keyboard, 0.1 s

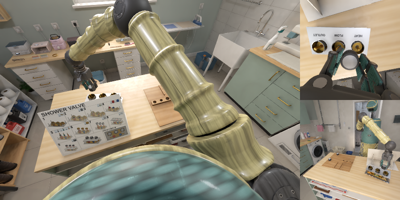R -427 570 601, 1 100 4, -98 0 20, 47. Base. Head -16 50. Camera 1616, 0 77 64, 100 0 0

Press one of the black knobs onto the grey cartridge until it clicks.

> a9 f6 s2 k1 x10
